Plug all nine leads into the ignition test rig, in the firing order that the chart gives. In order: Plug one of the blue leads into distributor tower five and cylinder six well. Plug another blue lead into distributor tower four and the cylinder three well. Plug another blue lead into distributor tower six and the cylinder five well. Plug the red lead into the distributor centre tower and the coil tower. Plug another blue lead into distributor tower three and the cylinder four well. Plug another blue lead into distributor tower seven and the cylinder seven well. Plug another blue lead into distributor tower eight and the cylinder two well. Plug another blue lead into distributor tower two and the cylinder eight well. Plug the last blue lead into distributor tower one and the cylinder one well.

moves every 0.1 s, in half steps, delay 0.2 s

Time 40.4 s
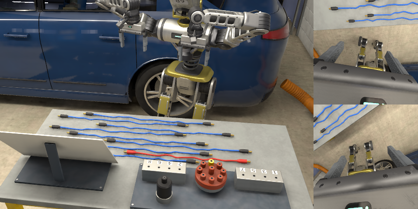C535 R471662599500600500408500540110e433621659 L540666569500600500408500540110e611624579

hold
R500494500 L500494500
R500480500e500482500 L500480500e500482500
R500464500e500464500 L500464500e500464500
R500452500e500454500 L500452500e500454500
R500450500e502454501 L500450500e499454502
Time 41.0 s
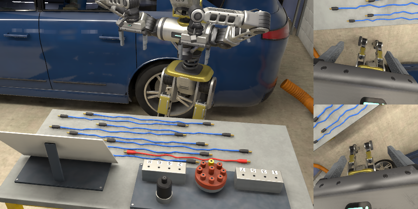C535 R471658599500600500408500540110e433617659 L540662569500600500408500539110e611620579

R500454500e502456501 L500454500e499456502
R500466500e498462499 L500466500e501462498
R500482500e496472501 L500482500e501472496
hold
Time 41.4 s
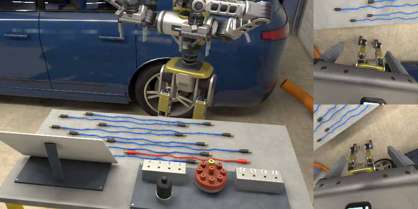C535 R471649599500600500408500540110e433610659 L540653569500600500408500540110e611613579

R500500500 L500500500
hold
hold
hold
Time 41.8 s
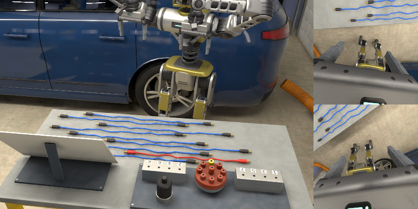C535 R471648599500600500408500540110e433606659 L540652569500600500408500540110e611609579

B502500505
B507500516
B513500531
B518501545
R501502496 L503500497 B523501556
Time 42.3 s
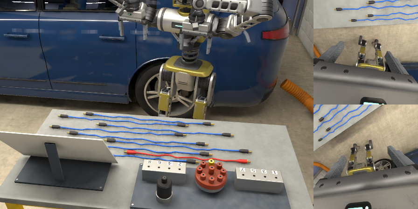C535 R472647597500600500407500538110e432606655 L542651569500600500407500538110e612609579

B527502564
R503500499 B529502570
B529502573
B529502573
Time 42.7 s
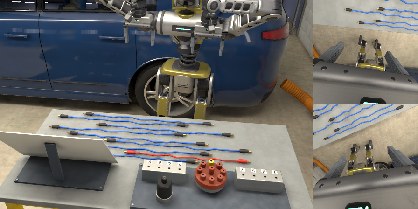C535 R482647578500600500403500523110e433606629 L555651560500600500403500523110e623609583

B528502569
B525501561
B521501551
B516501540
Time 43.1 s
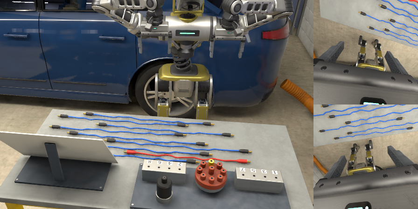C535 R502647552500600500400500499110e443606587 L577651553500600500400500499110e639609591

L499500502 B510501526
R497500501 B505500511
L496500501 B509500493
B521499473
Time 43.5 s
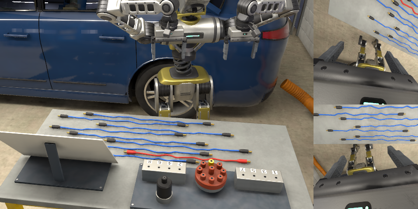C535 R513647543500600500401500488110e449606574 L587651551500600500401500488110e643609595

R497500495 B537498456
B547498446
R497502495 L498502493 B550498443
B545498448
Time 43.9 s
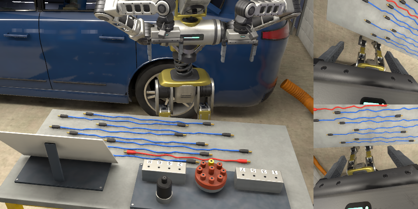C535 R504647535500600500400500498110e443606572 L579651537500600499400500497110e638609570

B533498461
B517499480
R503498505
L506496508
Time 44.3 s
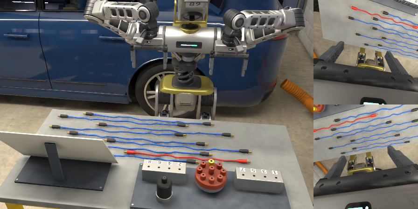C535 R490648523500600500401500511110e436606569 L565652513500600500401500511110e629609543

hold
hold
hold
hold
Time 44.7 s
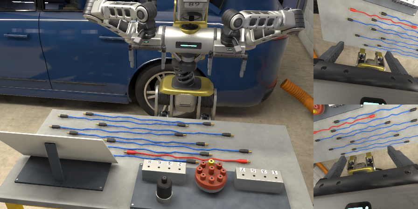C535 R491647524500600500401500511110e436606569 L565651515500600500401500511110e630609544

hold
hold
R499500491498504493460 L489506503504496508460
R499500483498508485460 L475510505510494516460
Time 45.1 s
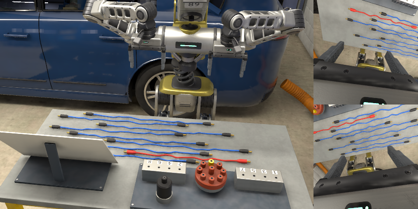C535 R490647524500600500401500511110e436606569 L565651515500600500401500511110e630609544

R496500474497512476460 L460514507514490521460
R494500465494516471460 L449518509521484527460
R489500455492520464463 L438516510525478535460
R483498447492524460500 L432512510529474540470e505530483
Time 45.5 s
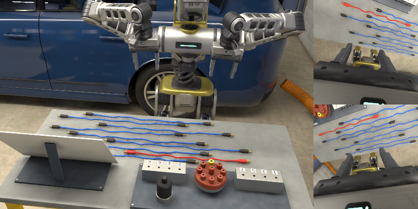C535 R490647519513599498403513518050e432610570 L559654516487599507401487505070e630613541

R473496444490528457500 L431508506532472539500e505530485
R468494442490530459500 L433504500532470537500e505532485
R460494441489532461500 L437498493535466536500e507534485
R453496442489534461500 L443496489536464534500e507534485
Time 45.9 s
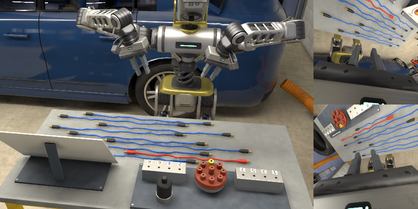C535 R487647509537592488413539532028e426617572 L546656517462590521408464484029e631618539

R444498443489536461500 L447496482534464532500e508534488
R436498444487538462500 L449496474533464529500e505532489
R427500446487540462500 L456498466533462527500e505530491
R417502449488542463500 L460500460534460525500
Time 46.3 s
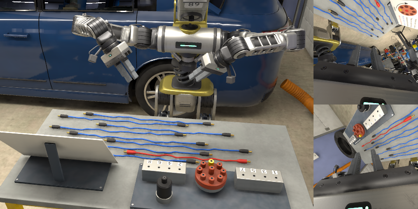C535 R475646495559574467443567548028e417628578 L532655514432567528430451447029e632626535

R410506453490544465500 L466504454535458523500
R404508458488544465500 L469508451533458523500
R398510464488546465500e481534547 L476512449530458520500
R394514471489548467500 L479514447528460517500
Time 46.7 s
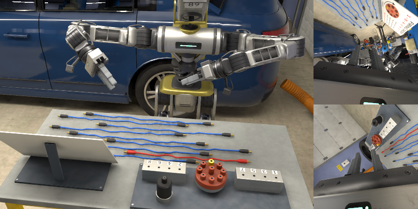C535 R457647484561554442480582554028e412637586 L524656505414547519459459419029e632633533

R391514479489548469500 L482516449529462515500
R390520485489548469500 L484518451527462515500
R387522492489548469500 L486518452525462514500
R387522499489548469500 L489518455523462513500
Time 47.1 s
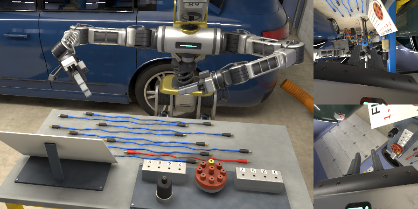C535 R436649479550536421514586549028e409642593 L520659495406535503487473405029e632637532

R389524506489548469500 L490514459521464513500
R390526512489548469500 L489510461521464515500
R391528521488548471500 L490506464521464515500
R392530525488548471500 L491504468520464517500
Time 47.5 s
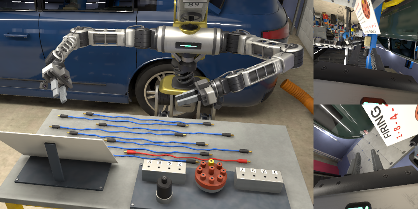C535 R409655478521518404552581527028e408649603 L517662484405525479519492402029e631639530

R396534531489548469500 L492498472520462517500
R400536534489550469500 L493494475522462517500
R407540538489550469500 L492490479522460517500e480484492
R412544540489550469500 L495494482524458518500e476484490
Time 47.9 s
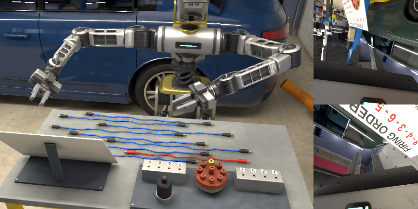C535 R386661484489509401574567497028e408652610 L515663477412518457545511411029e628637529

R421546540490548470500 L502496488526458517500
R427550540490548470500 L507500492529456515500
R438552537490548470500 L512510495532452512500
R450554535492546472500 L516520501533452508500
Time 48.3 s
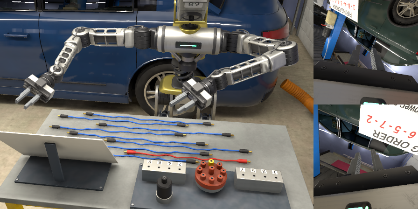C535 R368671493456508411581547464028e408652611 L515661474426518435567533433029e622632527

R461554530496542474500 L522528505533452502500
R471552525496540474500 L526536510532452497500
R481552519498538474500 L531544516533452494500
R491552516498536474500 L536552518534452492500
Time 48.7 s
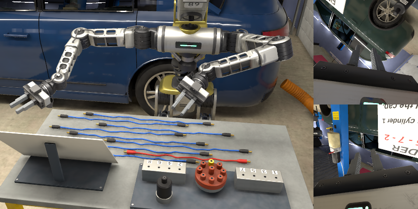C535 R358682500431515429572528437028e408653606 L519666474451533419582549470029e613627526

R498552512497534476500 L538556520535452490500
R503552509499532477500 L537558522533452487500
R510554507499532475500e505494451 L533560523534452485500e469502492
R517552507499532475500 L528564523533452487500e442512490
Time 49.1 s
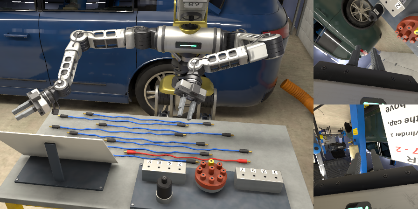C535 R356694503419528448557515419028e408653598 L527677479484555418588545513029e603626524

R525548506499532477500 L525566522531452487500
R532558506499532475500 L519568519531452489500
R538560506500532473500 L514576515530450490500
R544558505498534472500 L511582512528448492500
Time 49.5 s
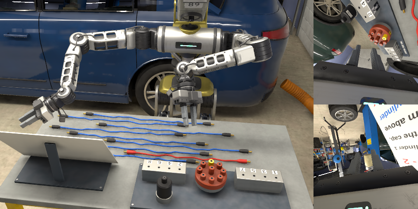C535 R360705505416543468538505408028e410652587 L533691484517573434580529553029e591631521

R552560508498534474500 L508588509525448493500
R557562511499534475500 L506592506523448494500
R559558512501532475500 L508590507518450495500
R555552511501530477500 L508586507512454495500
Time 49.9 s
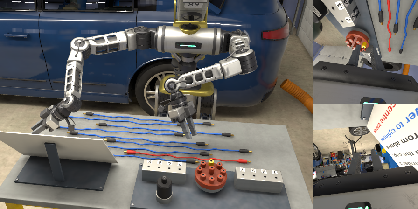C535 R369716506419557485517499401028e412654579 L535707486539582458558514581029e582641520

R551542512501526482500 L508574509508462496500e457552512
R545534512501522484500 L508562509506468495500e464544514
R533526508502516488500 L506544508505476497500
R524518505502510492500 L506530508503486499500
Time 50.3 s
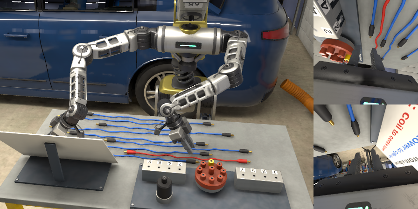C535 R381728509428570503495499400028e416657572 L536725487552583483527502596029e571656522

R514508502 L503514503500494500500
R504502501501502498500 L500504500500498500500
hold
hold
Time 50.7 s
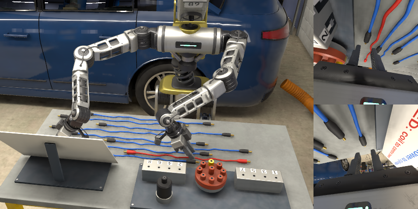C535 R386732510433574509486500401028e418659569 L538732489555583492515500599029e568661523

R499512502 L503512499
R497524503 L503524499
R497532501 L503532499
R498534499498500499500 L501532498
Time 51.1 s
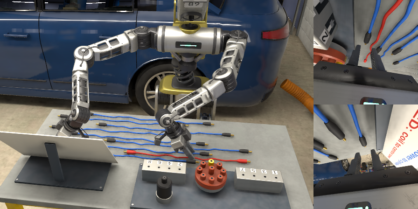C535 R386733510434574510486500401028e418660569 L538734489555583492515500599029e567663524

R500530500 L500530500
R500522500 L500522500
R500512500 L500514500
R500508500 L500508500
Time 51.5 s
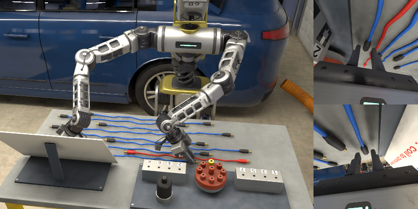C535 R386740510434575509486500401028e419663567 L538740489555583492515500599029e566667525

hold
hold
R500500500500500500472 L500500500500500500472
hold
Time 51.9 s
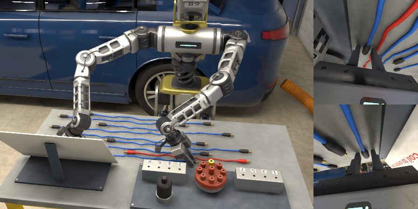C535 R386742511434575509486500401028e420663567 L538742489555583492515500599029e565668526

hold
hold
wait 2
R509482511 L505482512499498502500
R520462525499504497500 L511462526501496504500
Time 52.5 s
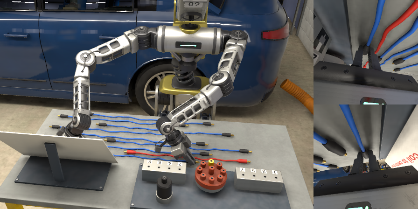C535 R386742511434575509486500401015e420663567 L538742489555583492515500599015e565668526

R531448535497512489500 L517448534501490511500
R537446535497520482500 L520444538503484518500e571450474
R541448531494524477500 L519446533503480524500e578456478
R544454526494528473500 L520452529502478526500
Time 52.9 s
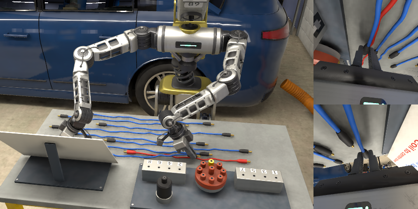C535 R391733516439578512480499402015e415658575 L540734494551586494510501600015e578659520

R545458522492528472500 L520458525502478528500
R549460517490526472500 L519460519499478529500
R552464516490526472500 L520462517499478529500
R553464510487526473500 L521462515497478529500
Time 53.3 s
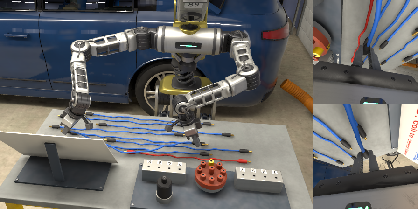C535 R399725521455588517464499407015e412655580 L544725500536593501496501600015e592655519

R558466508485526474500 L518464510497478529500
R561468504485526474500 L517466507496480528500
R565470501484526476500 L515470505494480527500
R566472497482526478500e493490521 L515472500491480529500
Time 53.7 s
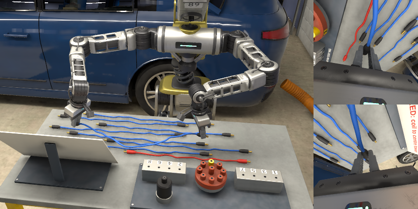C535 R412716524478597513444499417015e410653587 L549716503512599502478500598015e613651521

R569474494480526477500e493492521 L514472496491478529500
R572476491480524477500e496494520 L513472493492478527500
R571478486479524479500 L511476491490480526500
R572480483479526481500 L510476488488480526500
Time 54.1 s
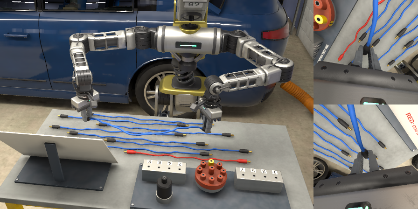C535 R427710523497600502429499429015e409651591 L552709503491599496463500593015e627651527

R572482483476526482500 L511478485488480526500
R572482478476524482500 L508480480486480525500
R570484476476524484500 L509482478484480524500
R570486471475526486500 L508482475484480524500e537500530
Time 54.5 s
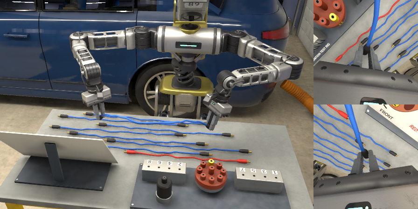C535 R441706520508599487418499442015e409651593 L554705501475596486451500587015e636652532

R570488469473526485500 L509484471482480524500
R569490467471522487500e502500486 L510486468482482526500
R569490461468518488500e504496480 L512488460479484527500
R571492455466514487500 L513488452477488526500
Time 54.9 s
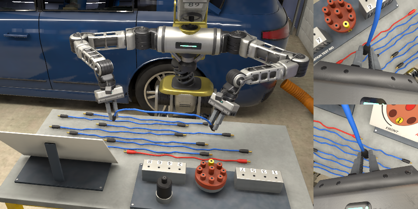C535 R458703513515592464408500461015e409652592 L556701494461586468437500577015e645653540

R570496448464508487500 L513490445475494528500
R570498444464502487500 L513492437475498528500
R571502434468500488500 L514498427475500526500
R572508424474500490500 L511502418479500521500
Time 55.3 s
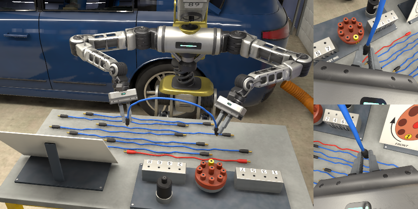C535 R473702503519579441405499469015e411654584 L558699484447570451432499573015e651657547

R570516417483500495500 L500508412488498513500
R566522414 L487514412
R561528412e561518412 L476522415e448506446
R556534415e562516421 L468528421
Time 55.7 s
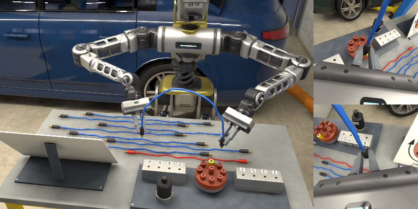C535 R488704487523567430405500469015e420660566 L560700466439556443431499573015e646661542

R543536423 L464532434
R530536436 L463534449
R519528453 L469526463
R509520469 L478518476
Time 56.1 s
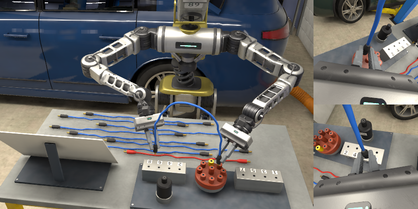C535 R500711470523567430405500469015e432664552 L553706450439556443431499573015e634664532

R501512484 L488510490
hold
hold
hold
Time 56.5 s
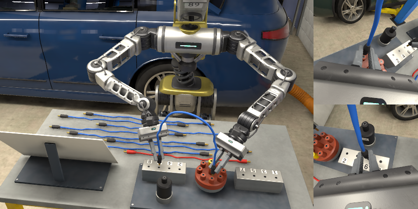C535 R502714464523567429405500469015e436666550 L549709446440556443431499573015e630666530

R500500500
hold
hold
hold
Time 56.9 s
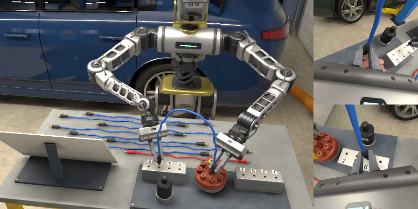C535 R502715464523567429405500469015e436666549 L549709446440556443431500573015e630666530

hold
hold
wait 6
R497508501498500499500 L502510501499500502500
R497516501497500497500 L501520503
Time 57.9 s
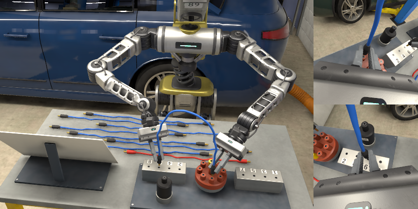C535 R502715464523567429405500469015e436666549 L549709446440556443431499573015e630666530

R499520502497500497500 L501524503497502501500
R497520501 L500520500
R500522500 L500520500500500500500
R500524500 L500524500
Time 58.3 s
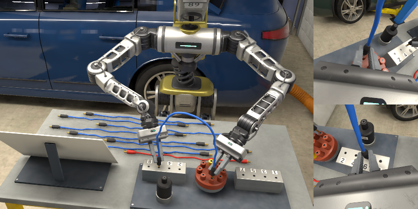C535 R502718464524565428405501469015e435669551 L549713446439555443432500573015e630669531

R500532500 L500532500
R500542500 L500536500
R498552499 L500536500
R501558498e513512493 L501542498
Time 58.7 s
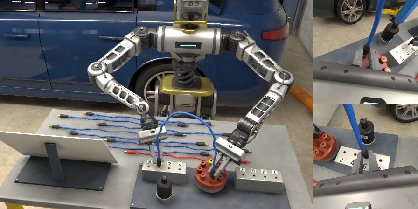C535 R501718464524563426405500469015e435671551 L549716446438553442432500573015e629670531

R501540498
hold
R501524498 L501524498
R501514498 L501514498
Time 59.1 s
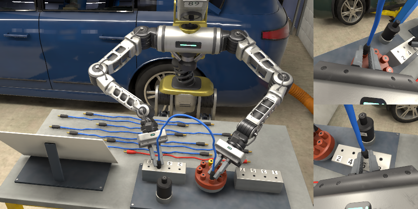C535 R501722464524563426405500469015e436671551 L549717446438552442432500573015e629672531

R501506498 L501506498
R501498498 L501498498e499486496
L501496498
R501496498
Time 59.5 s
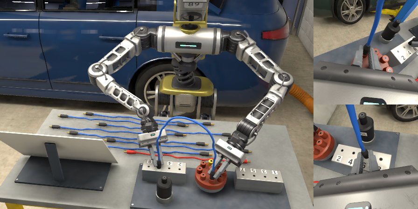C535 R501722464524565428405500469015e436670551 L549717446438554443432500573015e629670531

hold
hold
hold
hold
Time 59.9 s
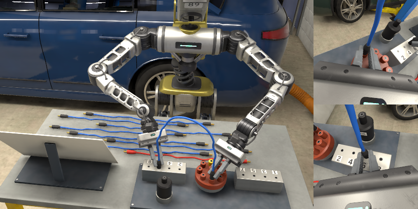C535 R501722464524566428405501469015e436670550 L549717446439555444432499573015e629670531

hold
R500498500498500499510 L500498500500500500510
R500500500498500499508 L500500500498500499508
hold
R499504504 L503506505
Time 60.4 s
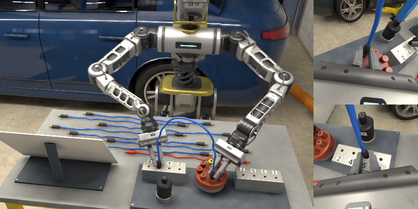C535 R502721464524565428405501469025e436670551 L549716446439555443432499573025e629669530

R493490517 L512492514
R485476535 L523480528
R473466552502498501500 L529472547503502499500
R463464564506496502500 L532470560505504497500
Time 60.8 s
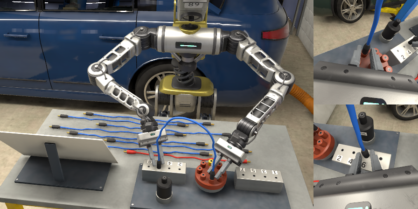C535 R500720467524565428405501469023e433669553 L551715448439555443432500573023e633668532

R452468567511488505500 L526472565509510490500
R448474566519478508505 L519478567514518483505
R449482557524474510500 L511484560517520480500e518468510
R451486550526474512500 L507490552518520476500e506466500
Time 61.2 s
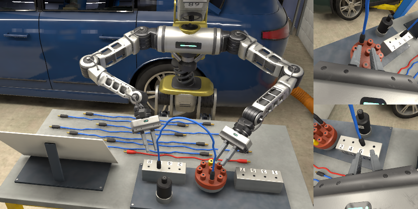C535 R492713480526570433407500463024e422661564 L557709461439561449435500576023e642663539

R450490547525474514500 L506494550517522474500
R448494545525474514500 L504496549517522474500
R447494544524476516500e487476521 L500496548517520474500
R445496542524476516500e490478520 L498498546515518473500e492486491
